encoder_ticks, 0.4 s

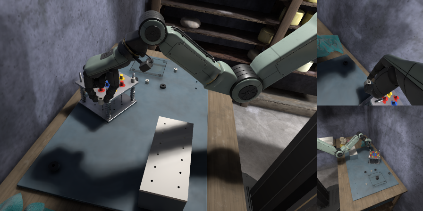R joints -14 34 89 1 -82 0, 760 191 1065, 7 3 -100, 97 25 7, 4, tips 19 39 149, 21 70 151, 8 54 78, -13 51 69. Torso joints 732. Base. Camera 547 664 1493, 5 -75 -66, -98 -17 12
1892,2437,3057,2060,1117,2044,4,19,39,149,21,70,151,8,54,78,-13,51,69,732,0,0,2048

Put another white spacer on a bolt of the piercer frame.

1972,2445,3069,2110,1086,1978,0,20,48,147,23,63,148,8,53,78,-13,51,70,732,0,0,2048
